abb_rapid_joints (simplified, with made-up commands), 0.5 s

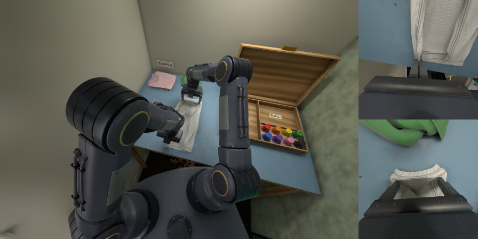R joints 3 57 -4 69 -20 54 37, 596 -249 17, 0 0 -100, -51 -86 0, 103. L joints -63 52 -21 111 -11 38 25, 333 -35 56, 9 15 -98, -50 -85 -17, 2. Torso joints 466. Base. Head -15 57. Camera 40 -19 706, 52 -14 -84, -26 -97 0
T_ROB_R: MoveAbsJ [3.1,57.1,-4.1,68.6,-20.3,54.1,37.2], v10, fine, tool0;
T_ROB_R: g_MoveTo 103.1;
T_ROB_L: MoveAbsJ [-62.9,51.9,-21.3,110.9,-10.7,37.6,24.9], v10, fine, tool0;
T_ROB_L: g_MoveTo 2.4;
Set_torso [466.0];
Set_base [0.0,0.0,0.0];
Set_head [-15.0,57.0];

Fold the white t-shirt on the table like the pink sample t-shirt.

T_ROB_R: MoveAbsJ [3.2,57.2,-4.1,68.6,-20.3,54.0,37.2], v10, fine, tool0;
T_ROB_L: MoveAbsJ [-67.6,58.3,-22.0,109.0,-10.7,36.7,30.1], v60, fine, tool0;
T_ROB_L: g_MoveTo 2.0;
Set_head [-14.8,57.0];
